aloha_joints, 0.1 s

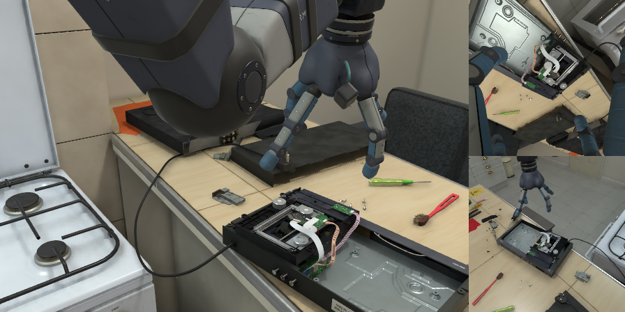R joints -17 29 90 16 -114 -86, 447 145 243, 7 14 -99, 1 99 14, 127, tips 0 -71 147, 111 0 133, 0 72 147, -111 0 133. Torso joints 645. Base. Camera -7 -226 482, 56 72 -41, 79 -62 0
[-0.298, 0.507, 1.573, 0.278, -1.982, -1.505, 0.85, 0.000, -0.071, 0.147, 0.111, 0.000, 0.133, 0.000, 0.072, 0.147, -0.111, 0.000, 0.133, 0.645, 0.000, 0.000, 0.000]

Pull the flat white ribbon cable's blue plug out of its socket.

[-0.257, 0.428, 1.673, 0.373, -1.967, -1.625, 0.76, 0.000, -0.067, 0.147, 0.115, 0.000, 0.129, 0.000, 0.061, 0.147, -0.115, 0.000, 0.129, 0.645, 0.000, 0.000, 0.000]
